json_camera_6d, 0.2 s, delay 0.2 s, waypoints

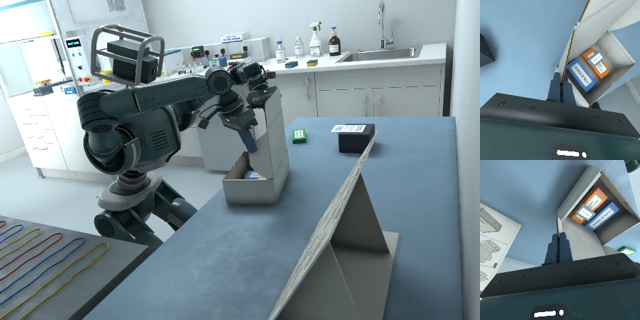R 32 -34 1011, 41 78 48, -49 -25 83, 2. L 120 -135 1283, 38 89 -26, -90 29 -33, 3. Base. Camera 546, -15 -92 -37
{"right": {"position": [0.032, -0.034, 1.011], "rotation": [-0.768, 0.577, -0.279, -0.491, -0.250, 0.834], "gripper": 0.002}, "left": {"position": [0.120, -0.135, 1.283], "rotation": [0.221, -0.356, -0.908, -0.900, 0.285, -0.331], "gripper": 0.003}, "base": [0.000, 0.000, 0.000]}

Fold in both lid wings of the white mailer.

{"right": {"position": [0.026, -0.041, 1.030], "rotation": [-0.890, 0.447, 0.088, -0.087, -0.356, 0.930], "gripper": 0.004}, "left": {"position": [0.098, -0.126, 1.268], "rotation": [0.485, -0.464, -0.741, -0.652, 0.372, -0.660], "gripper": 0.005}, "base": [0.000, 0.000, 0.001]}
